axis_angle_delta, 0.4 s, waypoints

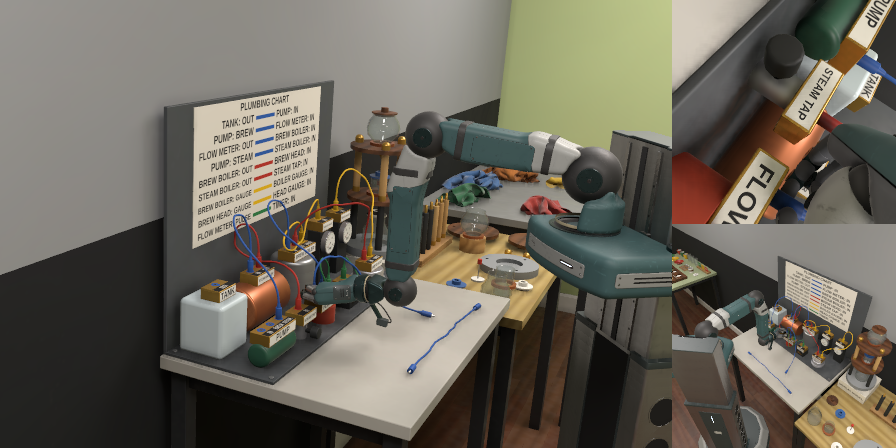R 518 -384 92, 26 -94 -20, 96 26 1, 0, tips 13 37 104, 18 58 108, 6 45 63. Base. Camera 966 1376 777, -26 -93 -27, -97 25 6

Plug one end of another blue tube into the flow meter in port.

position: -0.4 -0.1 -1.6; rotation: -0.28 0.87 0.41 0.2; thumb: 0.8 2.5 -1.6; index: 0.7 -2.7 -2.1; middle: 0.0 0.0 0.0
base: 0.0 0.0 -0.1
